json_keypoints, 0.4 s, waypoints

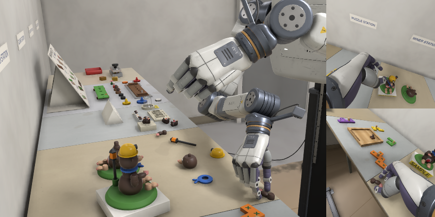R 452 118 16, -4 26 -97, 98 18 0, 16, tips 15 25 124, 15 69 125, 7 43 74, -10 40 66, -21 39 60. L 669 72 310, 14 -75 -64, -98 -18 0, 11, tips 15 -28 125, 15 -66 125, 6 -44 74, -10 -40 66, -22 -39 59. Base. Camera 1062 562 470, -56 -77 -31, -80 60 -4
{"right": {"points": [457.4, 87.0, 131.8, 434.4, 114.6, 16.0, 469.7, 121.3, 16.1], "thumb": [15.2, 25.2, 124.4], "index": [15.2, 68.6, 125.2], "middle": [6.7, 43.4, 74.3], "ring": [-9.6, 40.2, 66.4], "little": [-21.4, 39.3, 59.8]}, "left": {"points": [652.1, 163.0, 387.5, 653.1, 69.7, 310.4, 684.0, 75.3, 310.3], "thumb": [15.1, -28.3, 124.6], "index": [15.3, -65.7, 125.4], "middle": [6.2, -43.7, 74.1], "ring": [-9.7, -40.4, 66.4], "little": [-21.6, -39.3, 59.2]}, "base": [0.0, 0.0, 0.000]}

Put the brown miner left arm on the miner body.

{"right": {"points": [457.7, 87.2, 130.9, 438.3, 115.6, 15.0, 466.6, 120.9, 15.2], "thumb": [15.1, 30.1, 124.4], "index": [15.2, 64.6, 125.2], "middle": [6.6, 44.0, 73.5], "little": [-21.2, 39.3, 59.9]}, "left": {"points": [652.1, 163.0, 387.5, 653.2, 69.7, 310.4, 683.8, 75.3, 310.4], "thumb": [15.0, -28.5, 124.6], "index": [15.2, -65.4, 125.4], "middle": [5.8, -43.3, 73.6], "ring": [-9.7, -40.5, 66.5], "little": [-21.4, -39.3, 59.2]}, "base": [-0.1, -0.2, 0.000]}
